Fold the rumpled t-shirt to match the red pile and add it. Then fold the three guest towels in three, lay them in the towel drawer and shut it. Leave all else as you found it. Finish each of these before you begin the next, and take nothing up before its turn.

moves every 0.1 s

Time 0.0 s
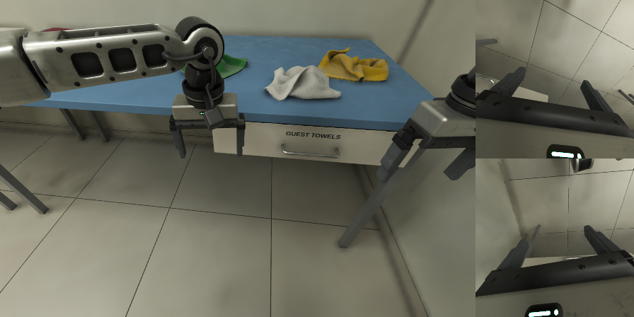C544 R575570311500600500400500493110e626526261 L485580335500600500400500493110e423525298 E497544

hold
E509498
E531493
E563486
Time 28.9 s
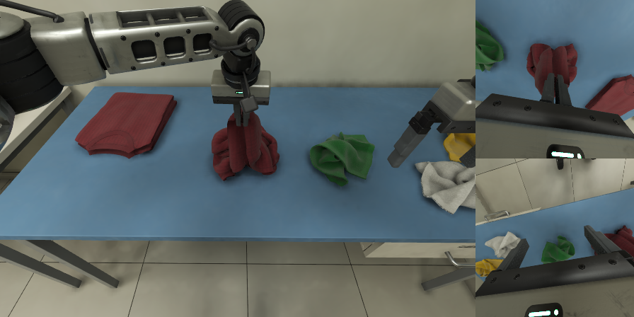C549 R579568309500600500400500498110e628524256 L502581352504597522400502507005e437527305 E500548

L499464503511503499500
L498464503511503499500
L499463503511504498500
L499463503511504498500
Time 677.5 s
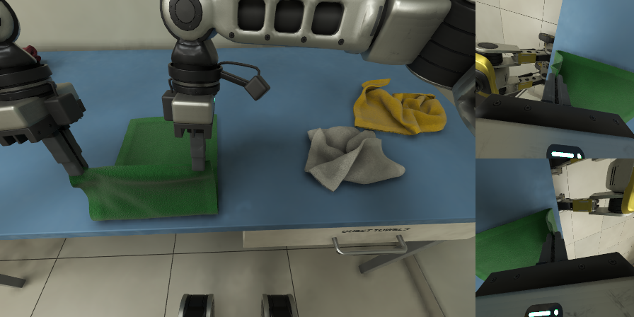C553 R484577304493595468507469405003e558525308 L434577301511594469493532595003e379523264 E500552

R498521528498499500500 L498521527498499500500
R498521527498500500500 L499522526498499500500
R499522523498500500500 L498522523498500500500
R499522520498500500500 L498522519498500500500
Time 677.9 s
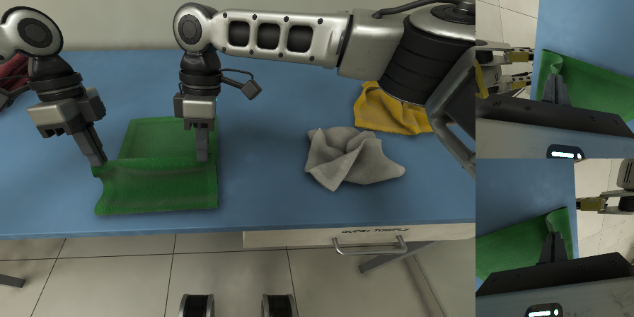C553 R483586316494593464508465407003e553531308 L433586312512593465493536593003e384526273 E500552

R498522518498500500500 L499522517
R498522517 L498521517499500500500
R498520514498500499500 L498520514498500500500
R499518511 L499519510498500500500
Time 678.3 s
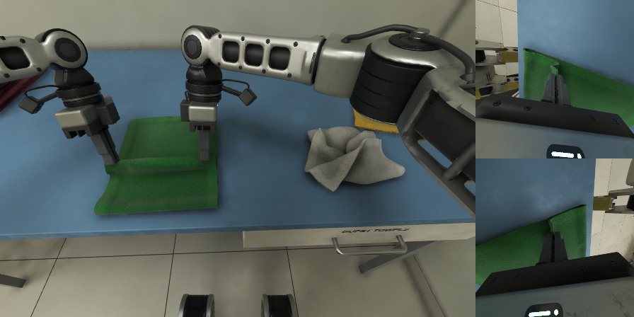C553 R482596323494592461508461408003e546537307 L432596319512592463493538592003e389530279 E500552

R499518509498500500500 L499517509498500500500
R499516508 L500515508498500500500
R500509504499500500500 L500510505
R500503501
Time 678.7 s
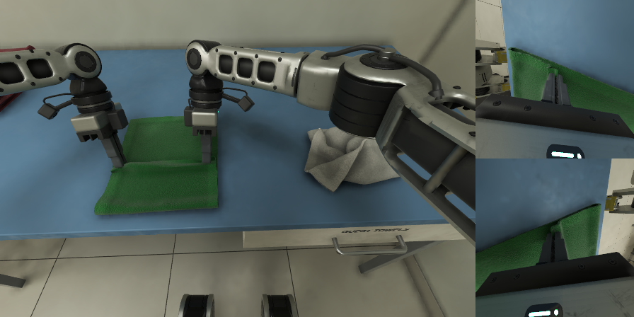C553 R481602326495591459508459409003e541541305 L432602322512591460493541591003e392533283 E500552

hold
hold
R500499505502500500500 L499500504502500500500e501496502
R499499510504500500506e497494500 L499500507503499500510
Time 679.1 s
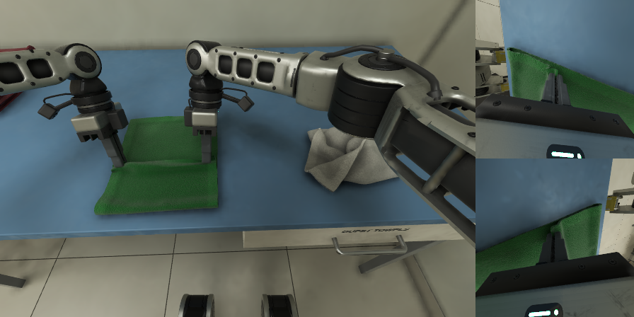C553 R481602327495591460508460409003e541541306 L431602323512591461493540592003e392532283 E500552

R499500509504499500500 L499499507503499500506
R499499505503499500509 L499499505503500500503
R499499504502500501500 L500500504503500500500
R500499505503500501500 L500499505503500501500
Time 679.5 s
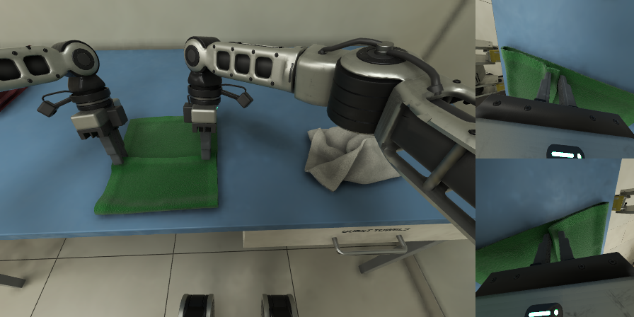C553 R481602330494593464509465407016e540539306 L431602326512593466492535593016e392531283 E500552

R500498509505500500500 L499497509505500501500
R499496513508500500500 L499496513508500500500
R499496515509500501500 L499496515509500500500
R499495516509500501504 L499495516509500500504
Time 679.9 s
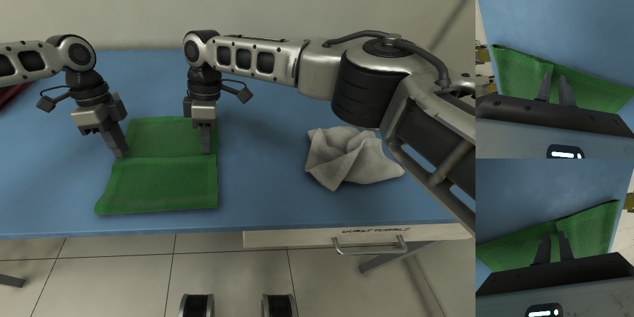C553 R480600335493596474509475404016e541537306 L431601331511596476492525596016e391530282 E500552

R499494521509500503500 L499494520509499499500
R498494526509500505505 L498494525509499497505
R497494528508500506500 L498494527509499496500
R497493528508500506505 L497494527510498495505
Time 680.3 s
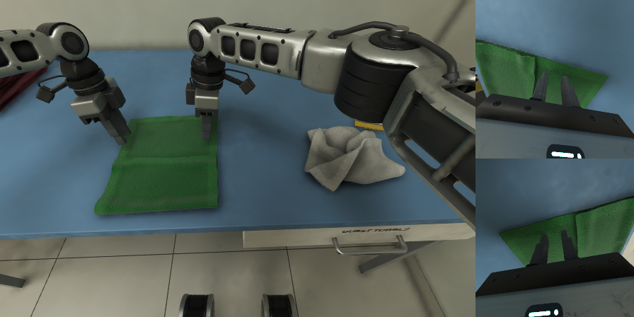C553 R479598346487598487510488401025e541535306 L429598341515598489491512599025e392530283 E500552

R497493528509500506500 L497493527510498495500
R498493527509500506500 L497493525509499496500
R499496517 L499496516
L500499505502500499500
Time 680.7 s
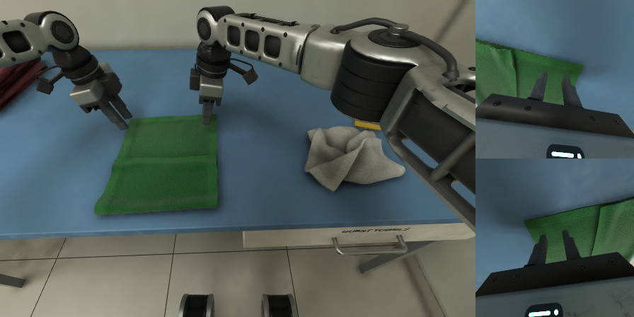C553 R478595356479598497511500401030e540535306 L428595351520598501490501599030e392531283 E500552

R499500500
hold
hold
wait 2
R500500499
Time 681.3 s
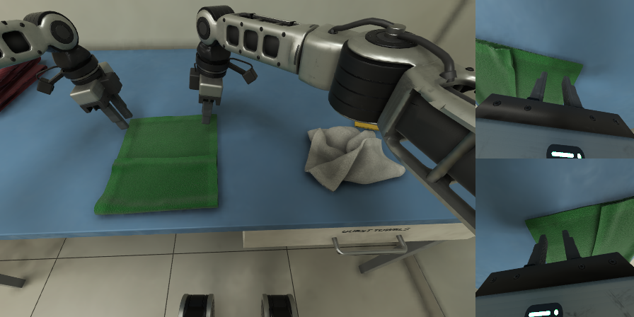C553 R478595356479598497511500401030e539535306 L428595351521598502490500599030e392531283 E500552

hold
hold
hold
B504500500
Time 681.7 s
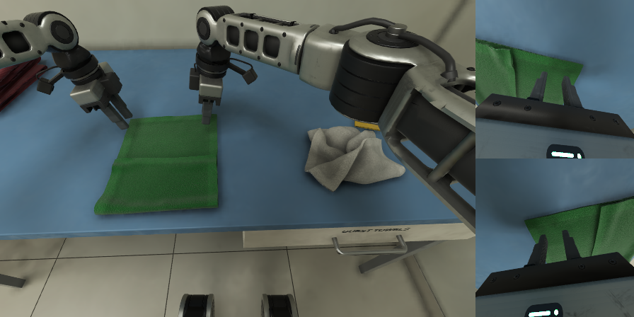C553 R478595356479598498511500401030e540535306 L428595351521598502490500599030e392531283 E500552

B516500500
B529500500
R500502502500500500500 B533500500
B525500500
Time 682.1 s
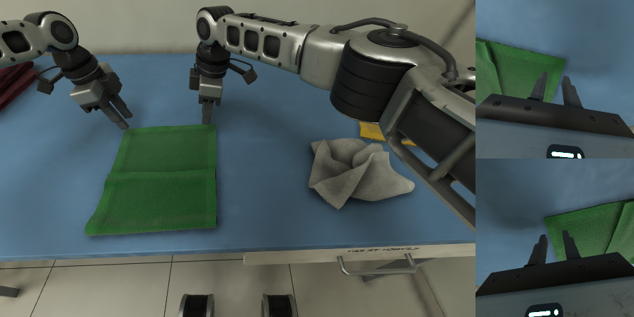C553 R478595356479598498511500401030e540535304 L428595351521598502490500599030e392531281 E500552

hold
hold
hold
hold
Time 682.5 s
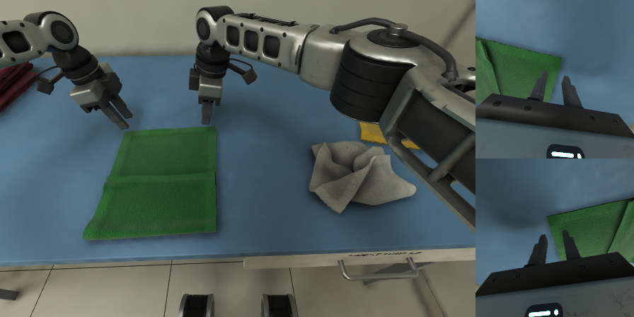C552 R478595356479598498511500401030e540535306 L428595351521598502490500599030e392531283 E500552

hold
hold
R501514501500500498500 L499514501500500502500
R501527503500500496500 L497527502500500504500
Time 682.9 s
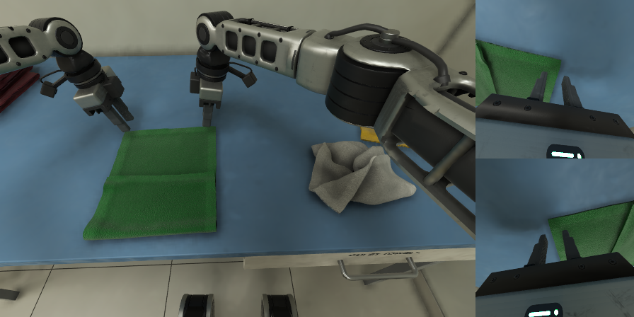C552 R478597357480598498511500401030e538536306 L428597352520598502490500599030e392532284 E500552

R500524502 L498523501
R500511501 L499511500
R500506500 L500506500
R499506500 L500506500
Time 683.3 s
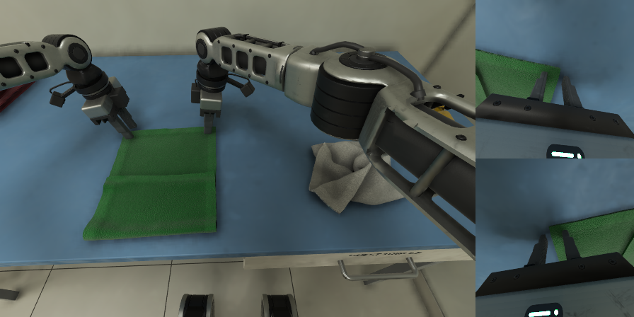C553 R478605357483598498511500401030e534540304 L428605352517598502490500599030e394535284 E500552

hold
hold
hold
R500501499500500500494 L500502499500500500494
R500501498500500500489 L500502497500500500489
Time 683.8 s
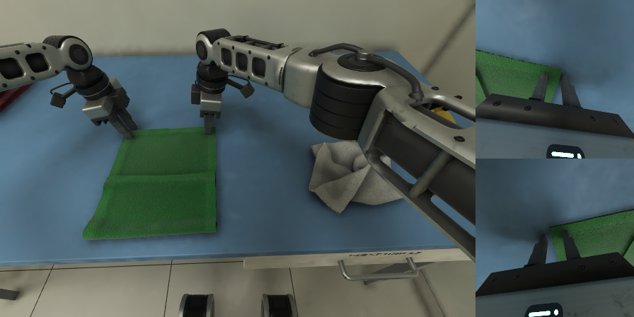C553 R478605357483598498511500401030e534540304 L428605352517598502490500599024e394535284 E500552

R501501497 L500501496
R501501497500500500494 L500501497500500500494
R500501497 L500502497
R500501497500500500495 L500502496499499500495
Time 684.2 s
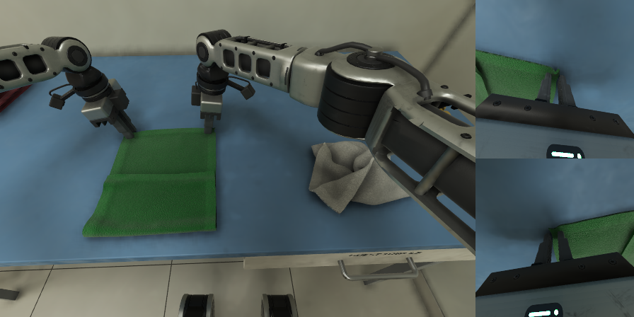C553 R479605356483598498511500401014e537540305 L428605350517598502490499599014e393535283 E500552

R500501496 L500502496
R500501497 L500502496500500500500
hold
L500502499500500500497
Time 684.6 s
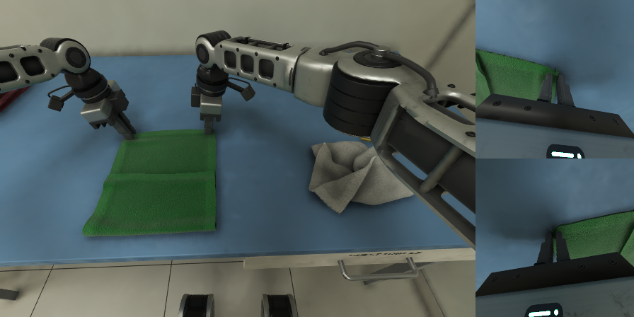C552 R479605354483598498511500401008e539540305 L428605349518598502489499599011e392535283 E500552

hold
R500501500500500500497 L500502499499500500497
R500501499
L499502499
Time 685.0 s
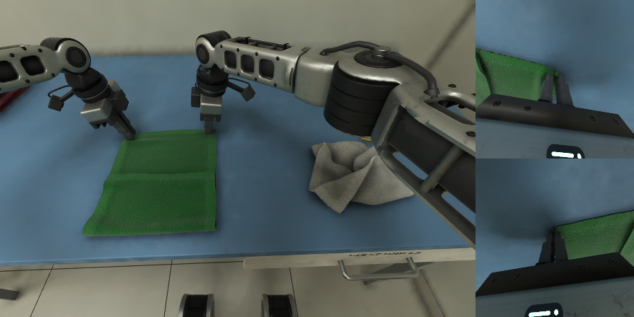C553 R479605354483598498511500401004e539540305 L428605349518598502489500599009e392535283 E500552

R500501500500500500503
R500500500500500500495
L500501499
hold
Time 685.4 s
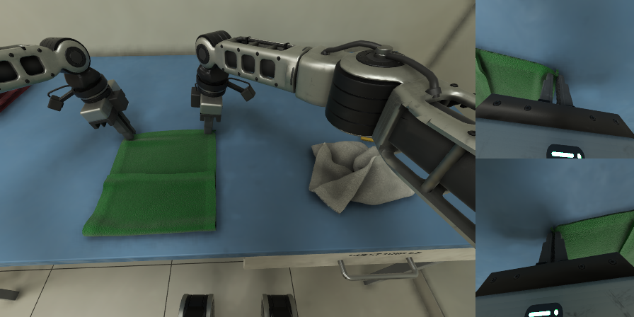C553 R479605354483598498511500401003e539540305 L428605349518598502489500599008e392535283 E500552

hold
hold
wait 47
R500500500 L499501499
R500495498 L499496498
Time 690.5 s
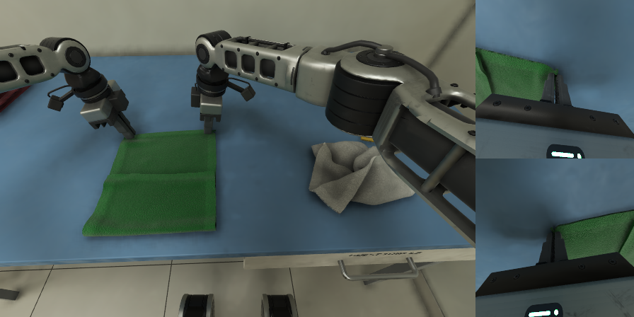C553 R479605354483598498511500401003e540540305 L428604348518598502489500599004e392535282 E500552

R500489497 L499490497
R501486497 L499487496500500500495
R501487496 L500487496
R500493497 L500492498
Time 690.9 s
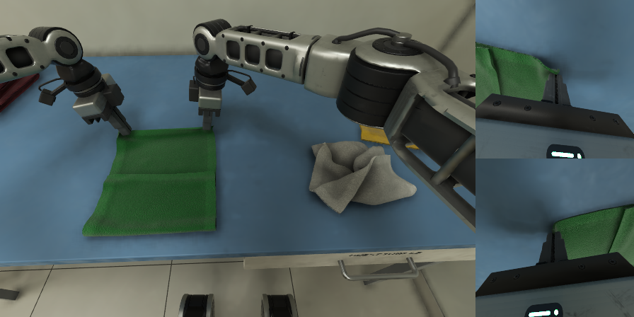C553 R479599352483598499511500401003e543537307 L428599347518598502489500599002e390533281 E500552

hold
hold
hold
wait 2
R501490496502500500500e510490502 L500490496502500501500e494492495
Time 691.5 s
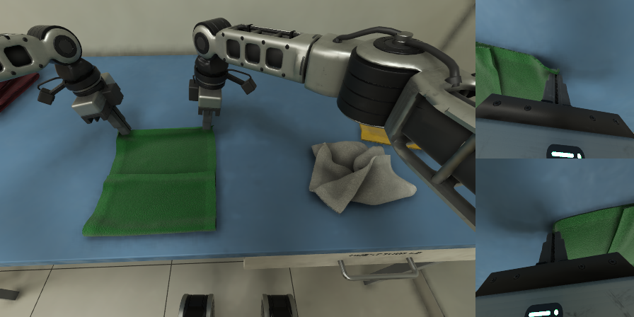C553 R479599352483598499511500401003e543537306 L428599346518598502489500599002e390532281 E500552

R501480491504500500500 L501480491504500501500
R501475489504500500500 L501475489505500500500
R501477488504500500500 L500476489504500500500
R502477483504500501500 L500476484504500501500
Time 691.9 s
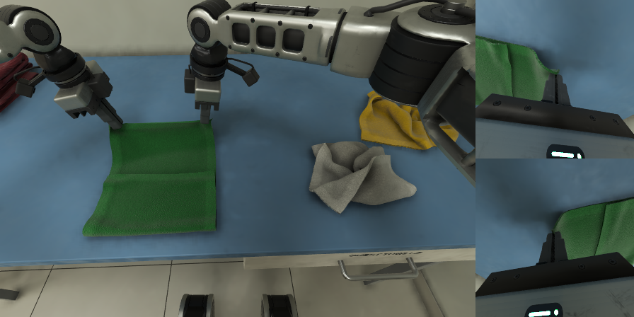C553 R479588347482598506510508401003e551530308 L429588341517598509489493599002e385528275 E500552

R502476477504500501500 L501476477504500501500
R502475474504500500500 L502476474505500500500
R502477473504500500500e516479498 L502478473504500500500
R503484471503500500500 L502483472503500500500
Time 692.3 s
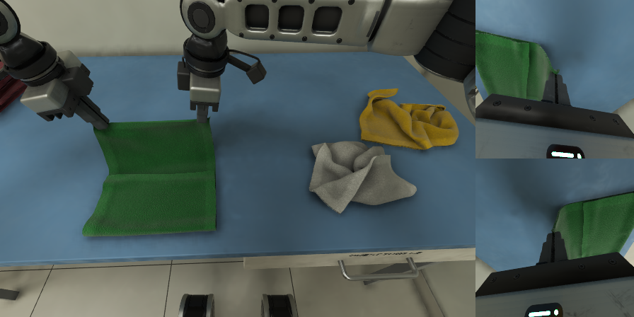C553 R480578335481597513510515402003e559522308 L430578330516597516489486598002e379526264 E500552

R503490470 L502490471502501500500
R502493469501500500500 L502493470502501500500
R502495469502501500500 L502494469
R502500468 L502500468501501501500
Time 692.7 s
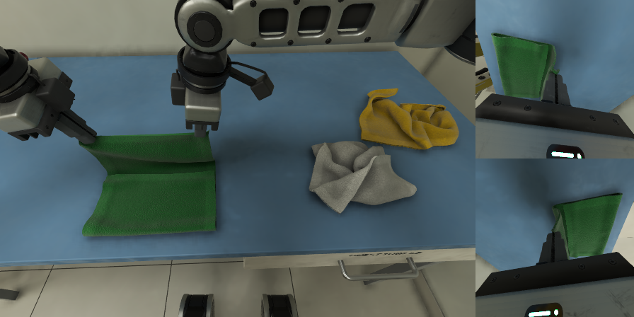C553 R482575321481597516509518402003e564518307 L431575316516597519490483598002e375526253 E500552

R503507467 L502507468
R503510466e501497499 L502511468
R502511467 L502512468
R502515470499501499500 L502515471498501500500
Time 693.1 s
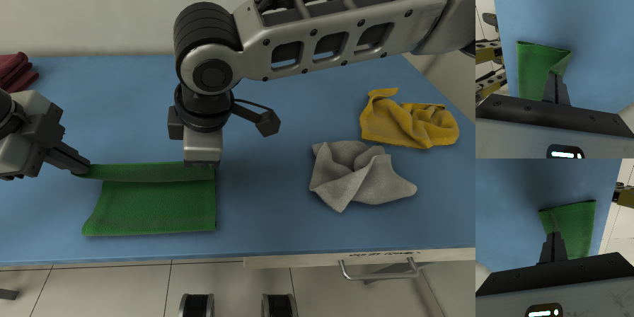C553 R483579307481597516509518402003e565517307 L432579302515597519491482598002e372528242 E500552

R502521473498501499500 L502520476497501499500
R502523476497501500500 L501522478497501500500
R502522477497501500500 L501522478498501500500
R501521481497501500500 L501521483498501500500
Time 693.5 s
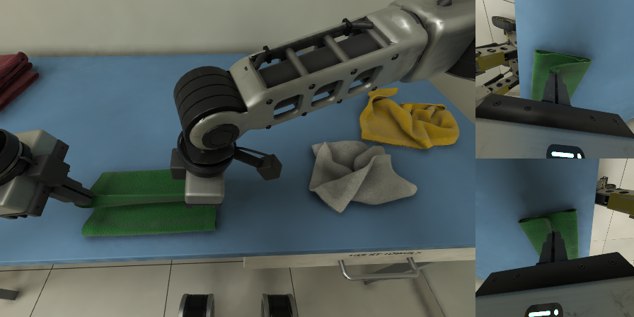C553 R484589296482598512507514401003e563522308 L433589292516597515493486599002e372530235 E500552

R501520486 L501520487498501500500
R501519488498501500500 L501519489498501500500
R501518489498501500500 L500517490498500500500
R501511493498500500500 L500511494498500500500
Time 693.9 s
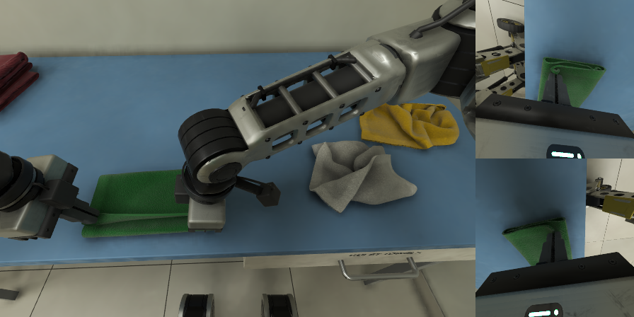C553 R485597291482598510506511401003e561527308 L433597288517598512494489599002e372530234 E500552

hold
hold
R500500500
hold
R500501497498501499500 L500501497498501500500
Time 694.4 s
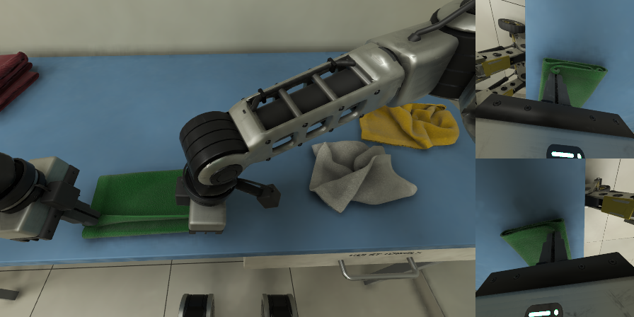C553 R485597290482598509506510401003e561528308 L434597287517598511494490599002e372530234 E500552

R501501490494502499500 L500501493495502500500
R501501488493501500510 L500501491494501500510
R501501492496500500507 L501501493495500500507
R500500495497500500503 L501501495496500500509
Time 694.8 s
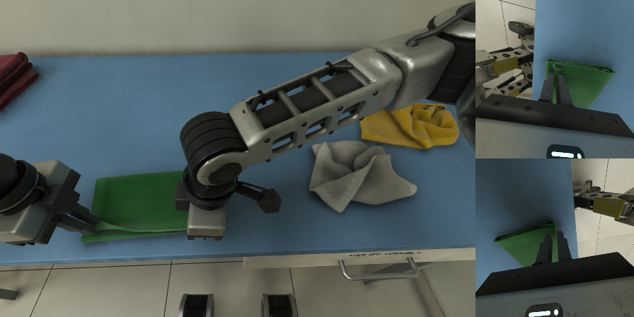C553 R485598286483598502505502400008e562529308 L434598284517598503495498600010e372530235 E500552

R500500496 L500500497
R500500495497500500500 L500499495497500500500
R501499491495500500500 L501499490495500500500
R501499488493500500500 L501499487494500500500
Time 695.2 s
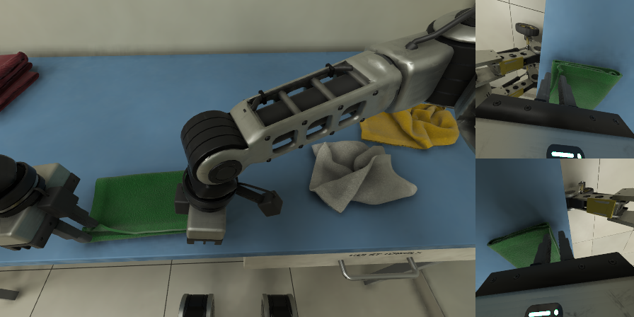C553 R485598283483598495504496400016e562530308 L434598281517598497495504600016e372530235 E500552

R501499487493499500500 L501499486493500500500
R500489493494499500509 L501489493494499500509
R500472503496500500500e504484500 L500472503496499500500e500498502
R499460510498500500509 L499461509497500500509e501494507
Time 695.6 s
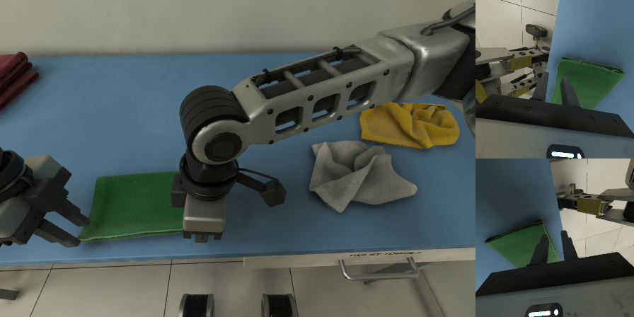C553 R485589282483598488505488401034e564528308 L434589279518598490494512599034e372530236 E500552

R499457511498500500500 L499457511497500500500e501493511
R499467509498500500500 L500467509e501495510
R500485504 L500485504e501498505
Le500499501
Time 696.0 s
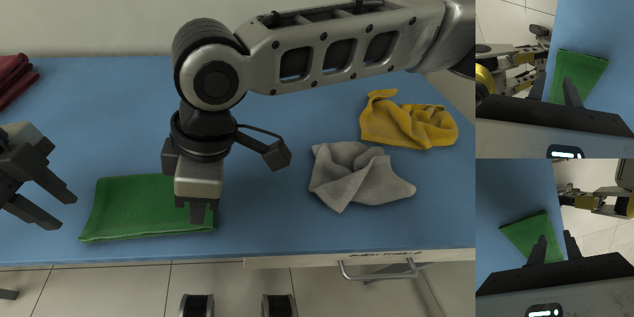C553 R485579285483597486505486401034e565522308 L434579282518598488494514599034e372529239 E500552

hold
hold
B500500495
B500500482
B500500464
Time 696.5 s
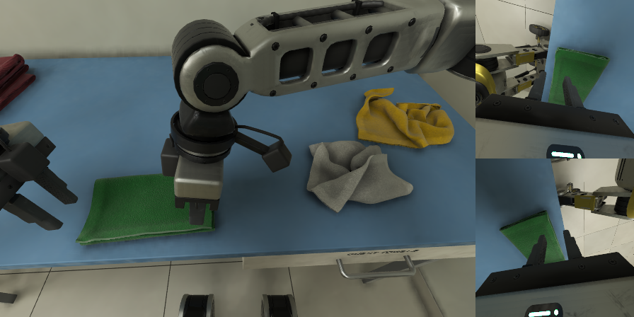C553 R485579285483598486505486401034e565522308 L434579282518598488494514599034e372529239 E500552

L501500501500501500500 B500500450
R501500500 B500500443
B500500444
B500500453
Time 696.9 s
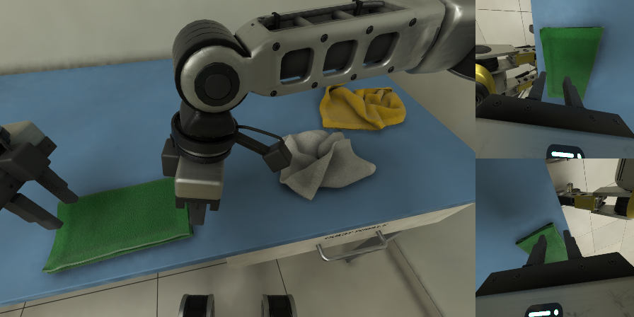C553 R485579285483597486505486401034e565522308 L434579282518598487495514599034e372528240 E500552

B500500469
B500500487
R499500500 L499500499
hold
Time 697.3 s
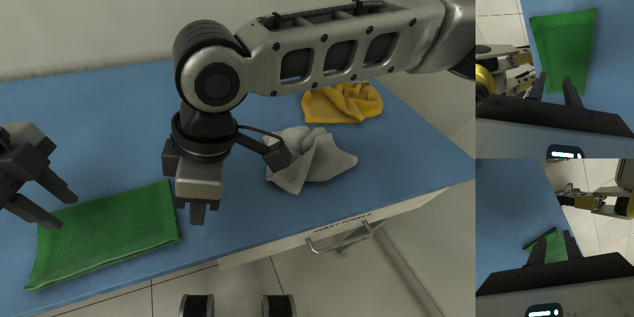C553 R485579285483597486505486401034e565522308 L434579282518598487495514599034e372528239 E500552

L500500500
hold
hold
hold
R514498514502498497500 L515499505501495500500
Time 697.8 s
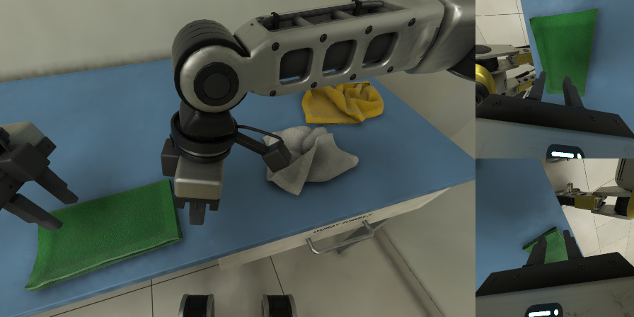C553 R486579286484598486506487401034e565522308 L435579283518598488494513599034e372529240 E500552

R528496529503495495500 L530498511503489500500
R534496534503494494500 L536498513504487499500
R533495533504494493500 L535498513503487499500
R532495533505495493500 L534498512503487499500
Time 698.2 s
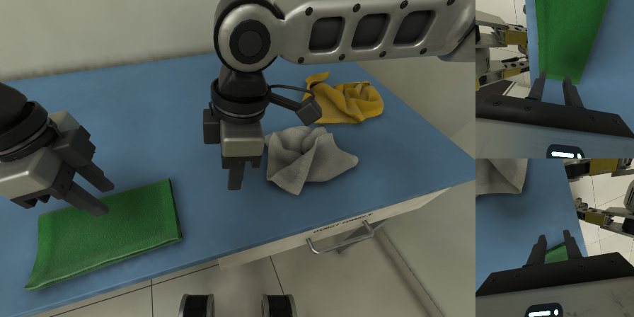C553 R500577301494599491513492401034e575520306 L450578289520598496475509596034e375528254 E500552

R533496534504495494500 L534498513504487499500
R533496534504494494500 L534497513504487499500
R533495534505494493500e514491494 L534497513503487499500e522493536
R532495533504495493500e512491494 L534498513503487499500
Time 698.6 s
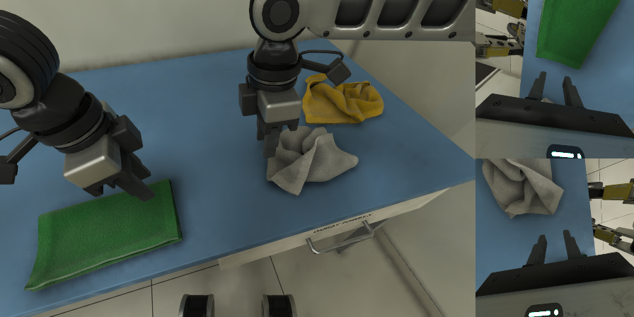C553 R514575316504600497521496402034e582518303 L465577295520598506456504590034e383526271 E500552

R532495533504495493500e512493494 L534498513503487499500
R532495534505494493500 L534497513504487499500
R533495532504495494500 L534497512504487499500
R533498526502496497500 L537499510502488499500
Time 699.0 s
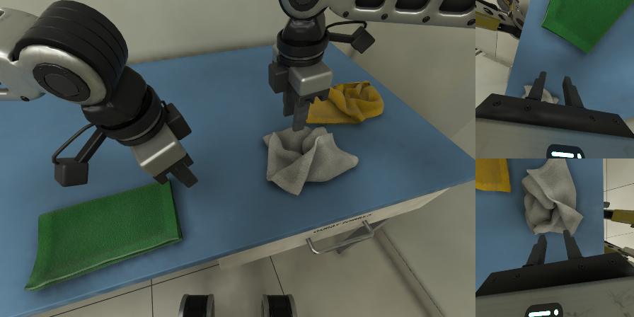C553 R529573331513599503529499404034e587516301 L481576300519597515439500580034e396524287 E500552

R534501521501497500500 L541501510501488499500
R535503518500498501500 L543501509500489500500
R534502518500498501500 L543501508500489500500e547493523
R534502518500498501500e516501490 L543501508501489499500e546493518
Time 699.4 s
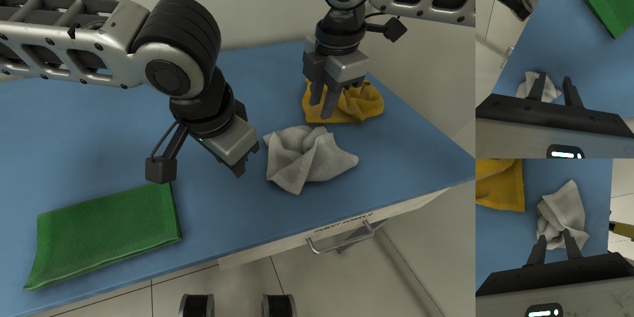C553 R544573339511599504532500405034e596517296 L500576305516597518426500568034e416521300 E500552

R534502518500498501500 L542501508501489499500
R534502517500498501500 L542500509501489499500
R534503517500498501500 L543501509500489499500
R534502518500498501500 L543501508500489499500
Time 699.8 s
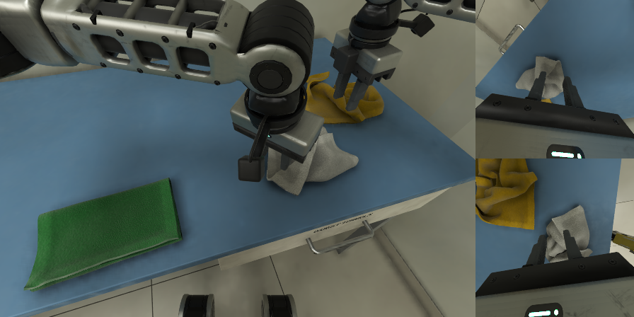C553 R559574347509600503535500407034e602519292 L519577309514597521416500554034e437521305 E500552

R532502517500498501500 L539501507501490499500
R520501510 L524500505501494500500
R506501503500499500500 L508500502500498500500
hold
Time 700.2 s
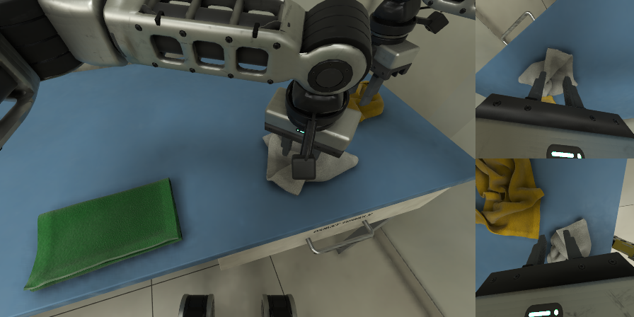C553 R566575351508600503537500407034e604521291 L528577311512597522412500547034e449521306 E500552

hold
R499509499497497505500 L503509499
R498518498495494511497 L505518498500501500497
R499521498494493513500 L506522497
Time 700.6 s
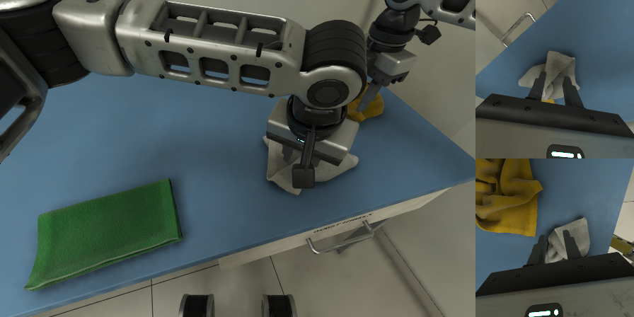C553 R566580351498600498543499410031e605523291 L529582310512597522412500548031e450524306 E500552

R498520497494493513500 L507522497500501500500
R497521497494493513500e500511501 L507522498500502499500
R498521498493493512500 L507521498500502499497
R499520498493493512500 L506521498
